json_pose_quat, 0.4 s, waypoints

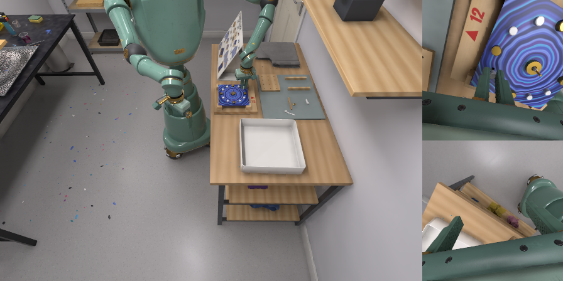R 599 -153 1058, 0 0 -100, -89 -45 0, 110. L 357 311 884, -1 0 -100, -21 -98 0, 11. Base. Camera 1249 -270 1797, -54 22 -82, 39 92 -2
{"right": {"position": [0.599, -0.153, 1.058], "rotation": [0.001, 0.851, -0.525, 0.002], "gripper": 0.110}, "left": {"position": [0.357, 0.311, 0.884], "rotation": [0.000, -0.994, 0.105, 0.007], "gripper": 0.011}, "base": [0.000, 0.000, 0.000]}

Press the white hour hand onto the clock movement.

{"right": {"position": [0.598, -0.153, 1.058], "rotation": [0.002, 0.851, -0.526, 0.002]}, "left": {"position": [0.357, 0.310, 0.879], "gripper": 0.006}}
